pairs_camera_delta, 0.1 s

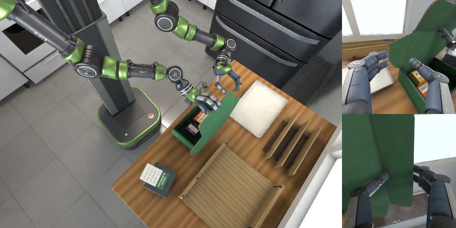R 185 -15 799, 73 54 -43, -13 -50 -85, 46, tips 0 -31 145, 12 32 147, -12 32 147. L 289 -118 936, 30 92 -25, -95 27 -13, 45, tips 0 31 145, 12 -31 146, -12 -31 146. Base. Camera 993, 0 -40 -92

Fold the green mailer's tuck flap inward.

R: position x=-12 y=-3 z=+21 rotation rx=-2.2 ry=+1.6 rz=-1.3 grip=-3 thumb thumb_x=+0 thumb_y=+0 thumb_z=+0 index index_x=+0 index_y=-3 index_z=-1 middle middle_x=+0 middle_y=-3 middle_z=-1 | L: position x=+0 y=+0 z=+0 grip=+1 thumb thumb_x=+0 thumb_y=+0 thumb_z=+0 index index_x=+0 index_y=+0 index_z=+0 middle middle_x=+0 middle_y=+1 middle_z=-1 | base forward=+0 left=+0 turn_left=+0.0
